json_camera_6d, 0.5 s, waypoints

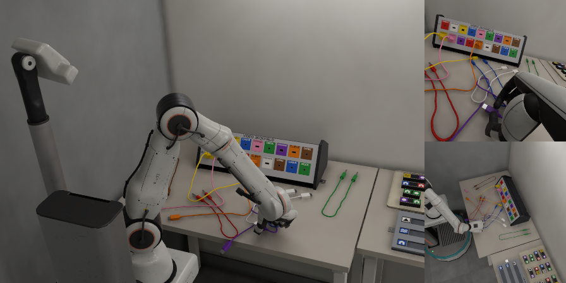R 174 295 1797, -24 72 65, 55 -45 70, 0, tips 27 51 156, 26 81 156, 9 64 89, -14 61 79, -31 59 72. Base. Camera 1178, -7 -87 -50
{"arm": {"position": [0.174, 0.295, 1.797], "rotation": [-0.797, -0.532, 0.288, 0.553, -0.449, 0.701], "gripper": 0.000, "thumb": [0.027, 0.051, 0.156], "index": [0.026, 0.081, 0.156], "middle": [0.009, 0.064, 0.089], "ring": [-0.014, 0.061, 0.079], "little": [-0.031, 0.059, 0.072]}, "base": [0.000, 0.000, 0.000]}

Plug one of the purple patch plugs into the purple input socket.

{"arm": {"position": [0.175, 0.312, 1.807], "rotation": [-0.796, -0.533, 0.288, 0.554, -0.448, 0.702], "gripper": 0.000, "thumb": [0.026, 0.067, 0.147], "index": [0.029, 0.067, 0.149], "middle": [0.009, 0.064, 0.088], "ring": [-0.014, 0.062, 0.079], "little": [-0.031, 0.059, 0.072]}, "base": [0.000, 0.000, 0.000]}
